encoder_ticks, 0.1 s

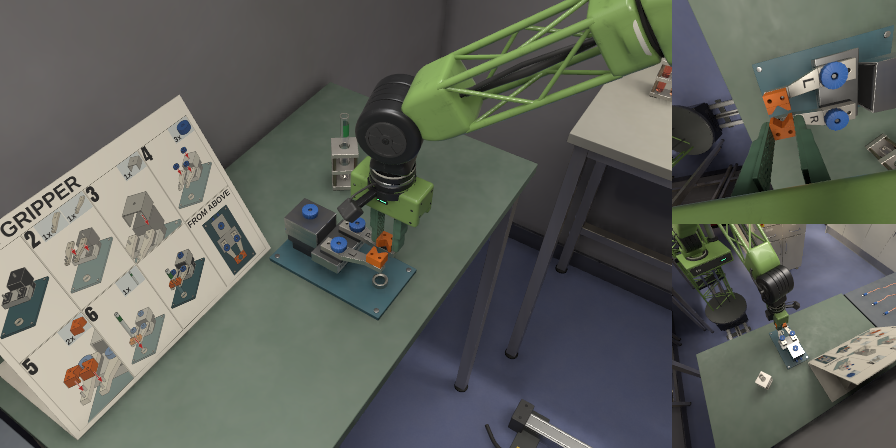R joints -2 48 80 0 53 105, 995 26 91, 0 0 -100, 97 -23 0, 25. Torso joints 623. Base. Camera 821 670 844, 26 -63 -73, -93 -36 -1
2029,2590,2954,2047,2648,3242,25,623,0,0,2048

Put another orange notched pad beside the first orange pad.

2029,2593,2957,2047,2641,3242,0,623,0,0,2048
